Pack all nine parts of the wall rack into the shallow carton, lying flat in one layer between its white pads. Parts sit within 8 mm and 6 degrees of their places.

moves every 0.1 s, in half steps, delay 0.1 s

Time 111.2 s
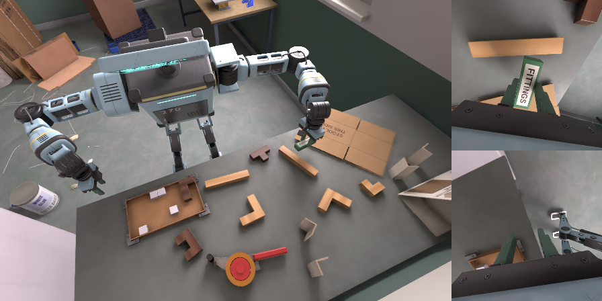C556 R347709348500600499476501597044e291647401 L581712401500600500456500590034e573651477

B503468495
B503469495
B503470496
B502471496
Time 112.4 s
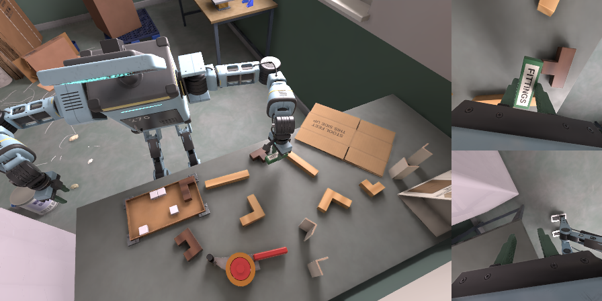C556 R309710340500600499479501598044e255647395 L545712384500600500459500591034e540651461

B501488498
B501490499
B501492499
B501494499
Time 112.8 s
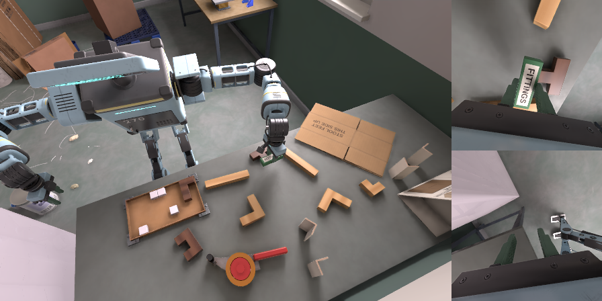C556 R303710339500600499480501598044e250647394 L539712382500600500460500591034e534651459

B500496499
hold
hold
hold
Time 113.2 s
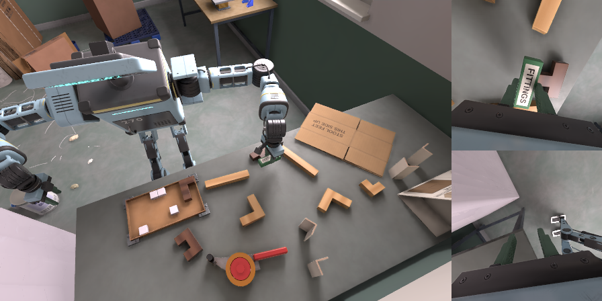C556 R301710338500600499480501598044e248647394 L537712381500600500460500592034e533651458

hold
hold
hold
L475494494
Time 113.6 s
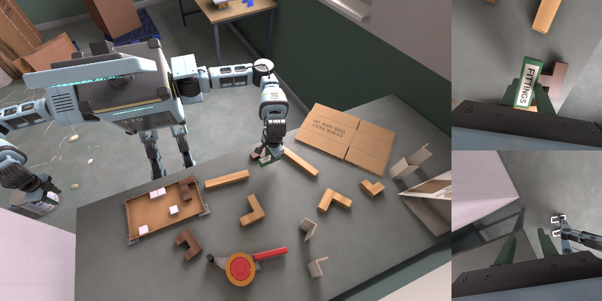C556 R301710338500600499480501598044e248647394 L537712381500600500460500592034e533651458

L446490485
L419492476
L397494472
L385496470500502500500
